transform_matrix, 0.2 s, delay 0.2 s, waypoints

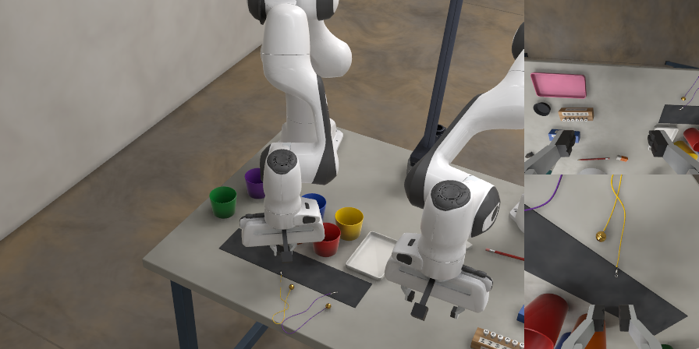R 538 -176 918, -2 -1 -100, 56 -83 0, 16. L 680 241 1076, 0 0 -100, 0 -100 0, 80. Camera 1726 478 2197, -68 -41 -61, -49 87 -3
right matrix: 0.828 0.561 -0.017 0.538 0.561 -0.828 -0.009 -0.176 -0.019 -0.002 -1.000 0.918; gripper: 0.016
left matrix: 1.000 0.001 0.000 0.680 0.001 -1.000 -0.001 0.241 0.000 0.001 -1.000 1.076; gripper: 0.080

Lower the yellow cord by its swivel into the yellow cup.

right matrix: 0.828 0.561 -0.005 0.553 0.561 -0.828 -0.006 -0.174 -0.007 0.002 -1.000 0.903
left matrix: 1.000 0.000 -0.001 0.680 0.000 -1.000 0.000 0.241 -0.001 0.000 -1.000 1.076
